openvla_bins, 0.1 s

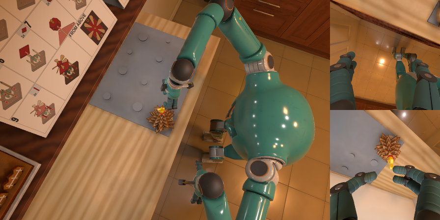R 4 -49 839, -23 35 91, 23 93 -29, 31, tips 0 -25 129, 12 23 131, -12 23 131. L 127 290 780, -2 31 95, 10 -95 31, 126, tips 0 75 145, 12 -74 147, -12 -74 147. Base. Camera 1058, 2 -31 -95

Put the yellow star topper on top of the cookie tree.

131 112 126 128 128 128 65 128 128 128 128 128 128 128 128 128 128 128 128 128 128 128 255 128 128 128 128 128 128 128 128 128 128 128 128
